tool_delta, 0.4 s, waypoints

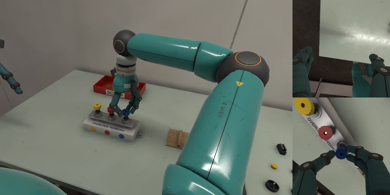R -48 376 485, -1 100 0, 74 0 67, 24, tips 0 -22 145, 12 19 146, -12 19 146. L -456 302 477, 0 100 0, 99 0 -15, 126, tips 0 75 145, 12 -74 147, -12 -74 147. Base. Camera 482, 4 55 84, 100 -6 0

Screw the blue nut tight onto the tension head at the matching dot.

R500500500501500389501t500501500i500501500m500501500 L500500500 B500500500
